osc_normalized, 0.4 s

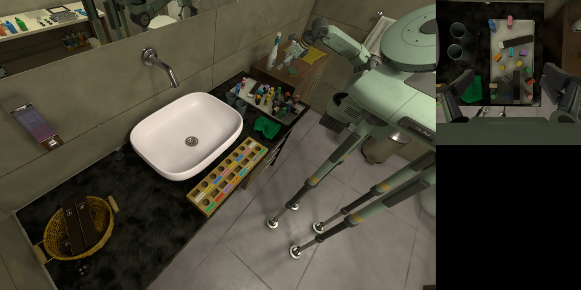R 637 -66 292, 41 9 -91, 21 -98 0, 120. Base. Camera 42 898 864, 46 -42 -78, -60 -80 7

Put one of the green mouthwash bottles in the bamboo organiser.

[0.000, 0.000, 0.000, 0.000, 0.000, 0.000, -0.99, 0.011, -0.048, -0.005]
